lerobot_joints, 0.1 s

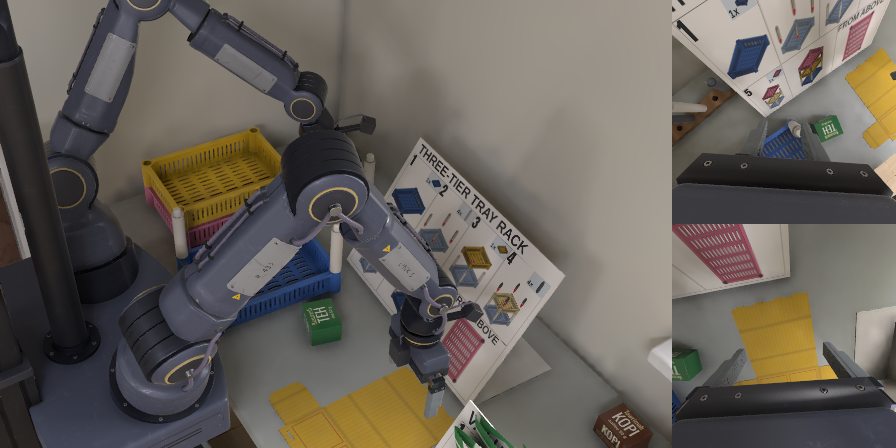R joints 0 33 -23 109 -12 34 -1, 417 -328 107, 0 0 -100, -15 -99 0, 110. L joints -16 37 9 98 -27 37 -3, 510 16 214, 25 -24 -94, -69 -72 0, 47. Torso joints 511. Base. Camera -212 -965 1238, 43 61 -67, 83 -55 4
{"right_j1.pos": -0.3, "right_j2.pos": 32.9, "right_j3.pos": -23.3, "right_j4.pos": 109.1, "right_j5.pos": -11.8, "right_j6.pos": 34.2, "right_j7.pos": -0.6, "right_grip.pos": 100, "left_j1.pos": -15.8, "left_j2.pos": 37.0, "left_j3.pos": 8.5, "left_j4.pos": 98.0, "left_j5.pos": -27.2, "left_j6.pos": 36.8, "left_j7.pos": -3.5, "left_grip.pos": 43, "t1.pos": 511.3, "forward.pos": 0.0, "left.pos": 0.0, "turn_left.pos": 0.0}

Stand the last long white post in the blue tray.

{"right_j1.pos": -0.3, "right_j2.pos": 32.9, "right_j3.pos": -23.3, "right_j4.pos": 109.0, "right_j5.pos": -11.8, "right_j6.pos": 34.2, "right_j7.pos": -0.5, "right_grip.pos": 100, "left_j1.pos": -9.3, "left_j2.pos": 38.4, "left_j3.pos": 10.8, "left_j4.pos": 90.6, "left_j5.pos": -24.9, "left_j6.pos": 41.8, "left_j7.pos": -12.0, "left_grip.pos": 44, "t1.pos": 511.3, "forward.pos": 0.1, "left.pos": 0.0, "turn_left.pos": 0.0}
